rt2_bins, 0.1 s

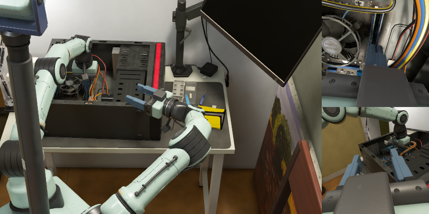R 427 176 282, -26 97 0, 97 26 0, 60. L 482 530 73, 6 5 -100, 68 -74 1, 2. Camera -447 -811 1411, 53 52 -67, 71 -71 1

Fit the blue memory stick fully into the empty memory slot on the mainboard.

0 128 128 128 128 128 128 92 128 127 128 128 127 128 254
